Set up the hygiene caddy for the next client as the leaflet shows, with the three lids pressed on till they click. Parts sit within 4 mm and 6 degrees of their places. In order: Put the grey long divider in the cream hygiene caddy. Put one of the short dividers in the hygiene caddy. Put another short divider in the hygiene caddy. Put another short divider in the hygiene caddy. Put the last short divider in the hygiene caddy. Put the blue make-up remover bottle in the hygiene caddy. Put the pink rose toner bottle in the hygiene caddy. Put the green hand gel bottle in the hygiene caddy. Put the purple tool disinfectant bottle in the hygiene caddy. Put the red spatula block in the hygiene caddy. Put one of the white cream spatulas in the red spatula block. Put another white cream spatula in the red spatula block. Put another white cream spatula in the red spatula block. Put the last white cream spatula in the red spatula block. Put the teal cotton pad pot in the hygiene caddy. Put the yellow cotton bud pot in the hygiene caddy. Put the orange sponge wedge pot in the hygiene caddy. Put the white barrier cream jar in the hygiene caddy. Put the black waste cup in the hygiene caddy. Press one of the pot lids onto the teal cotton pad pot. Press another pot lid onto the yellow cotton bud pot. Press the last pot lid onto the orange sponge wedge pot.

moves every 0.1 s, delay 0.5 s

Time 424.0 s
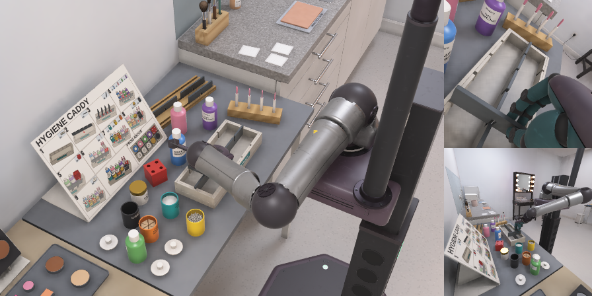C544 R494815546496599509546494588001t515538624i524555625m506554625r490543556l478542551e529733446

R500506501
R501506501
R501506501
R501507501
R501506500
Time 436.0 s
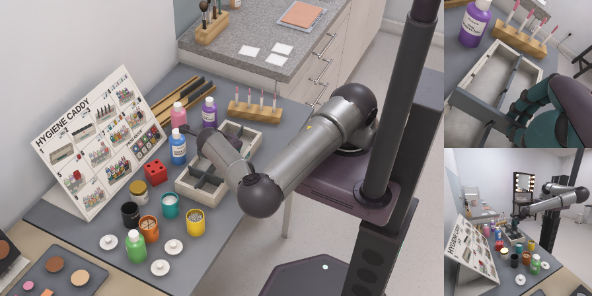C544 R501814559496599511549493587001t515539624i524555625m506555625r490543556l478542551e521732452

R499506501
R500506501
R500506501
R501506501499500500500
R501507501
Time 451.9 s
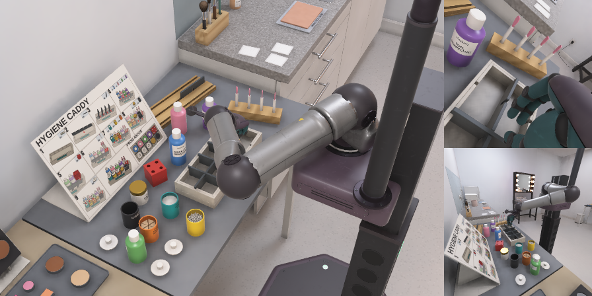C544 R506807580499600506539494592014t515532625i524562625m506562625r490541563l478539556e508727468

R481485568500475500500r500499501l500500501e489478576
R481490569501475500500e492495573
R481495569501475500500e494510570
R480500569500475500500e497520569
R480505568500475500500e502523572
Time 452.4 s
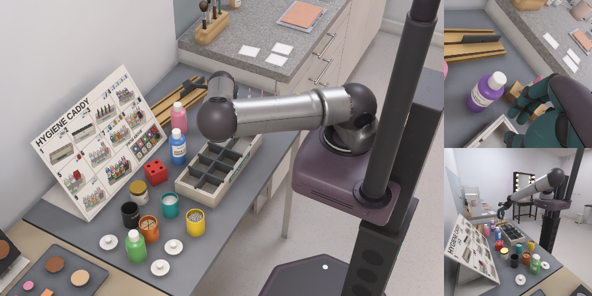C544 R497796604498600504504496600014t515532625i524562625m506562625r490541565l478539559e498706496

R480512567500475500500e507528573
R480517566500475500500
R481523564500475500500
R481527561500475500500
R482532555500476500500
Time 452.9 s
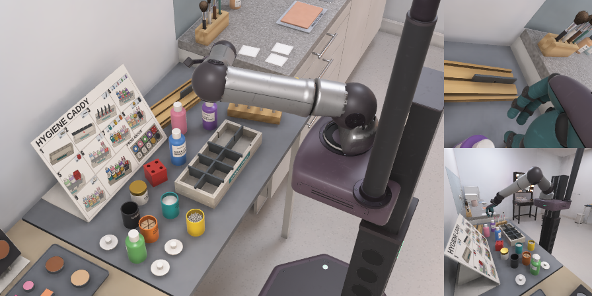C544 R489794633498600504470496595014t515532625i524562625m506562625r490540566l479539559e496709526

R484535545500477500500
R489535532499481501500
R493531518499486501500
R496524507500492501500e517524519
hold
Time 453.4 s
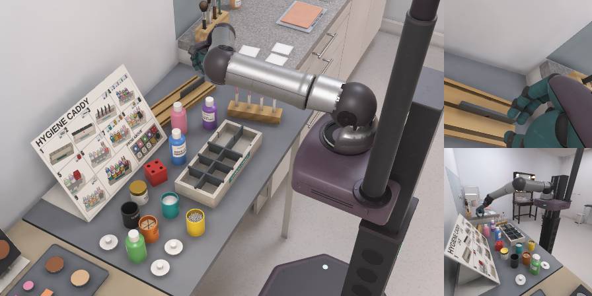C544 R481803660499600503438497579014t515532625i524562625m506562625r490540566l479539560e504721557

hold
hold
hold
hold
hold
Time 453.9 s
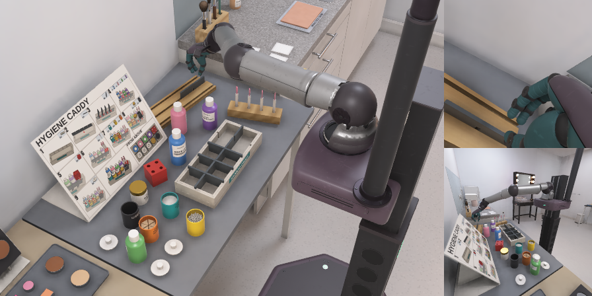C544 R478814670498600502424497566014t515532625i524562625m506562625r490540566l479539560e515732571

hold
R501509498
R501518498499500500500
R501524498
R501522499
R501518499
R501514499
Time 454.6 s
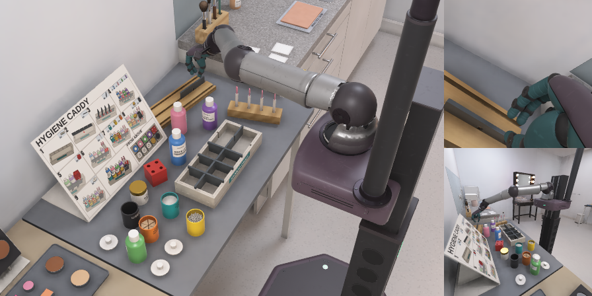C544 R478815669498600502424497565014t515532625i524562625m506562625r490540566l479539560e515733571

R501508499
R501504499
hold
Rt500506500i500495500m500495500
hold
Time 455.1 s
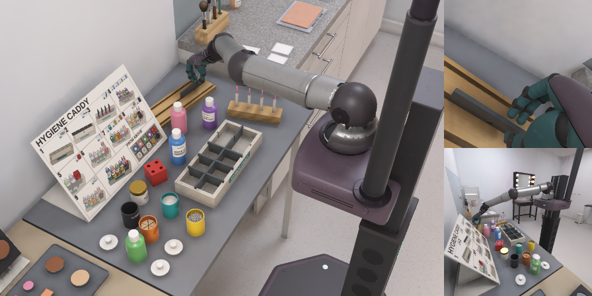C544 R478824669498600501424498565014t515532625i524562625m506562625r490540566l479539560e518738573

Rt500506500i500495500m500495500
Rt500505500i500495500m500495500
Rt500501500i500495500m500497500
Rt500504498i499498499m500498499
Rt501511496i499497498m500497498r500500498l500500499
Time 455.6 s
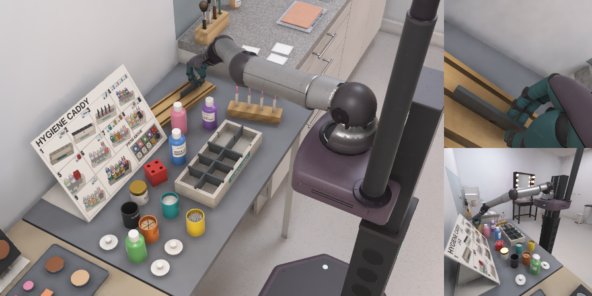C544 R478826669498600501424498565009t515535625i524559625m506559625r490540566l479539560e518739574

Rt502517494i499496498m500495497r500500497l501500497
R501498499i499494497m499494496r500500497
R501493499i498493497m499493496r500500497l501501497
R501485499t501514495r500500497
R502475496500503500500r500500497l500500498e487487489
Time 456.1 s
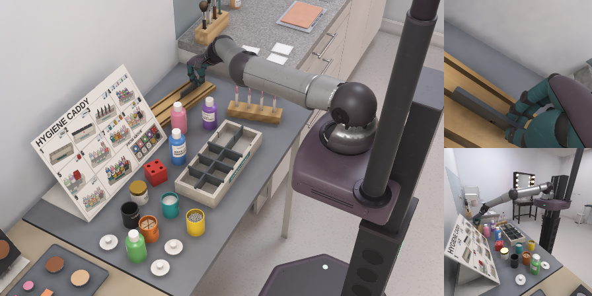C544 R478826669498600501424498565002t515538625i524555625m506556626r490540565l478539559e518739574

R504467492500507500500r500500497l500500498e480478481
R507461480500513500500e469468464
R512458468500519500500r500501498l500501498e462462450
R516457456500523500500e461460438
R519458449500524500500
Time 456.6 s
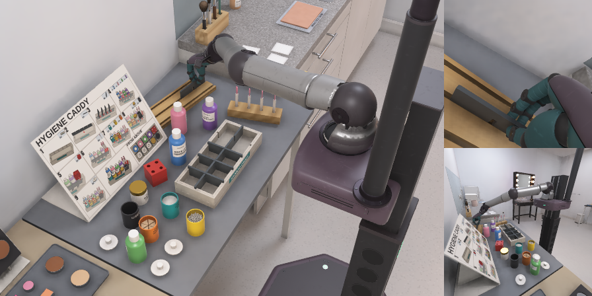C544 R478822669498600501425498566001t515539624i523556625m506556625r490540560l479540555e517736573

R521458445500525499500r499501498l500501499
R522461443500525499500
R524466441500525499500e485468429
R525470439499525499500r500502499l500501499e491472430
R528478439499525499500e495479430
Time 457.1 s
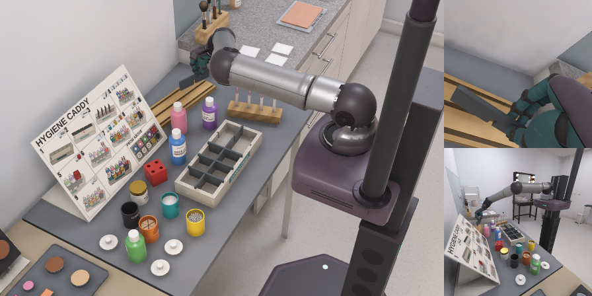C544 R482805656497600502444497583001t515539624i523556625m506556625r491541558l479541552e502721552

R529483439499525499500e499485432
R531492440500525499500e502493434
R532500440500525499500e504504434
R533509442500525499500e506515437
R533517444500525499500e507527439
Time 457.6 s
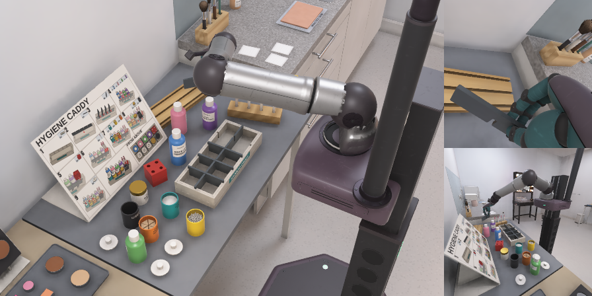C544 R492791632499600503477497597001t515539624i523556625m506556625r490543556l478542551e496707523

R533525446500525499500e510537442
R532530449500524500500e512540447
R529534454499523500500e512543455
R524533462499522500500e513541466
R517530474500518499500e510533478
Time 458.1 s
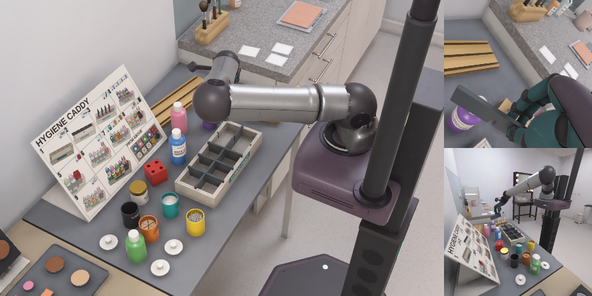C544 R504792607500600503513497599001t515539624i523556625m506556625r490543556l478542551e497709496

R511525485500512499500e506524488
R505516494500507499500e503516494
R503508498
hold
hold
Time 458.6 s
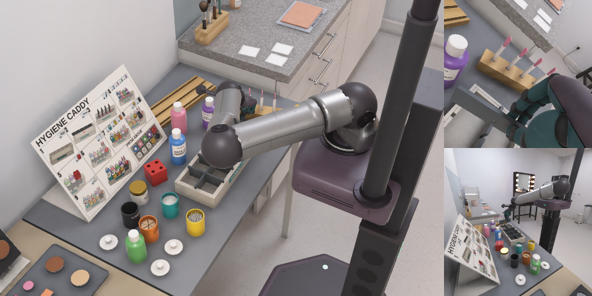C544 R515805588501600503544497590001t515539624i523556625m506556625r490543556l478542551e502725478

hold
hold
hold
R501500501
hold
hold
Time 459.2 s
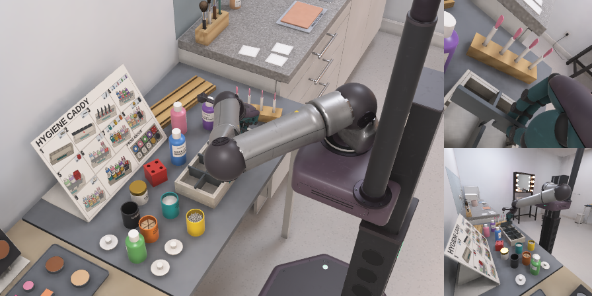C544 R516810587502600503549497587001t515539624i523556625m506556625r490543556l478542551e503729476

R502501501501499502500
R502503501503499505500
R503505500505498508500
R502506500504498508500
R502506500503499505500
R502507501
R502507500
R502507500
R501507500
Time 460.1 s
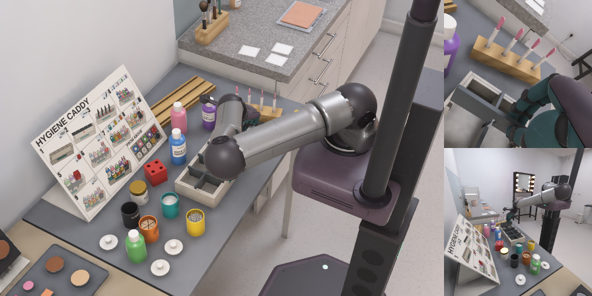C544 R516811587495600507548497588001t515539624i523556625m506556625r490543556l478542551e503727476

R502506500
R503504499
R503503499499500499500
R502503500498500497500
R500504501498500496500
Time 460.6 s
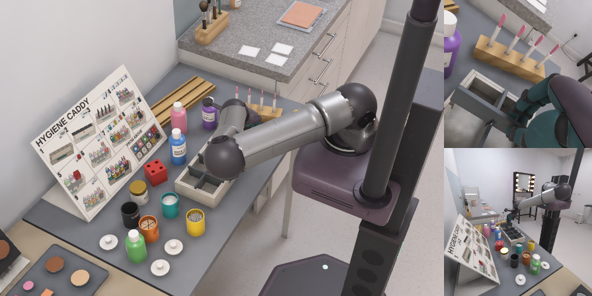C544 R516814587493599508548496588001t515539624i523556625m506556625r490543556l478542551e503728477

R500504502498500496500
R500505502498500497500
R500506502
R500507501
R501507501e501508499
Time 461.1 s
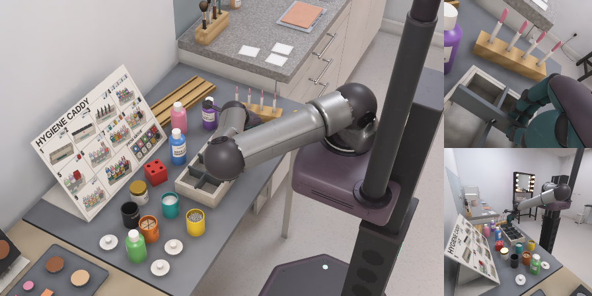C544 R516816587496600506548496588001t515539624i523556625m506556625r490543556l478542551e502730477

R501507501
R501506501
R501506500
R501505500
R501505500
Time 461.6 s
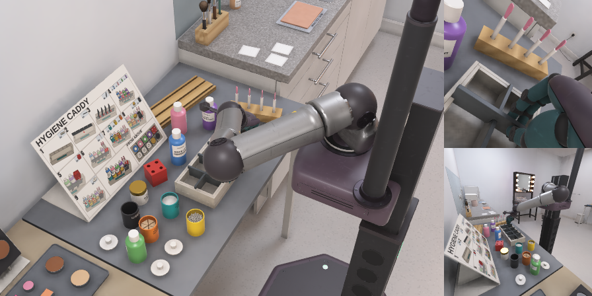C544 R516819587499600505548497588001t515539624i523556625m506555625r490543556l478542551e502732478

R501505501
R501504501
hold
Rt501514495i499493498m500494498
hold
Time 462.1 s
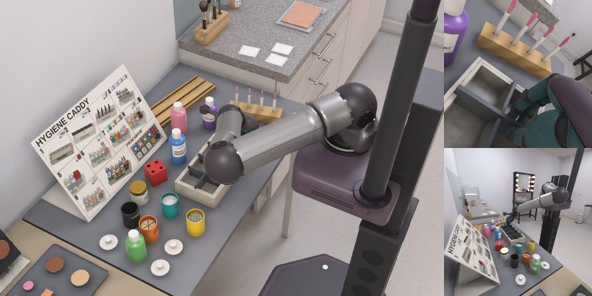C544 R516821587499600505548497588001t515539624i523556625m506555625r490543556l478542551e502734478

R501500501
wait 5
R502500501t501513495i499494498m499495498
R502499501t500506498i500498499m500498499
Rt500499500i500501500m500501500
R501496500
R501489500t500498500i500503500m500503500
R500479500500499500500t500496500i500505500m500505500
R493466499500494500500t500483499i500516500m500516500r500499502l500500503
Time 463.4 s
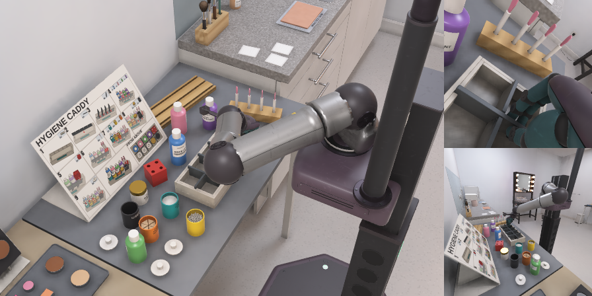C544 R516822587499600505548497588001t515539624i523555625m506555625r490543556l478542551e502734479

R484456498499489500500i500516500m500516500r500498506l500499504e503469489
R471450497499484500500t500488500r500498504l501497506
R462449495499480499500t500496500r500499506l501499503
R454452493499478499500r500499505l500500502
R450455492499477499500l500500502
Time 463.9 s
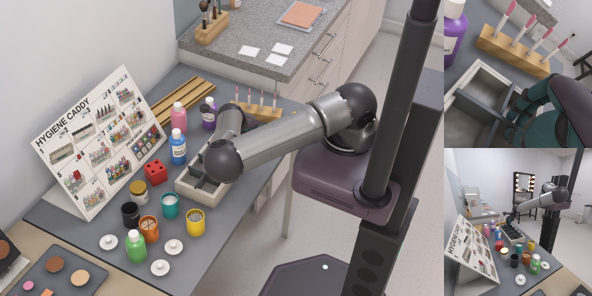C544 R516817587499600505547496588011t515534625i524560625m507560625r490543556l478542551e502730478

R446460490499477500500r500500502e509470491
R442466489499477500500
R439476487499478500500r500500501
R438487487499478499500l501499501
R443501488499479499500e497495507
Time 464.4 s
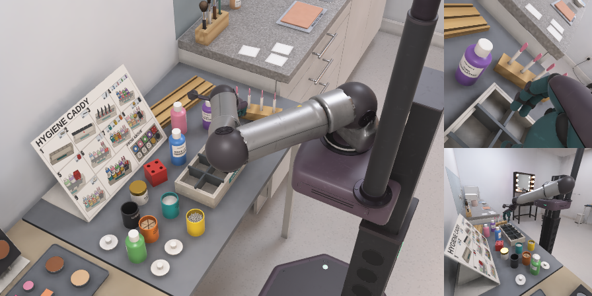C544 R501798585499600503523498597040t515519624i524574625m507574625r490540564l478541557e505714473

R452512490499481499500e494500511
R467518493499485500500e494503510
R482519496499490501500
R493514499
R499507500500498501500
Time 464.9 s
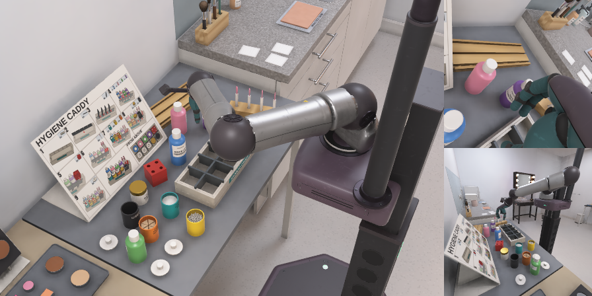C544 R476787580500600501491499600040t515519624i524574625m507574625r490540566l479539559e506707473

hold
hold
hold
R501509500
R501518499
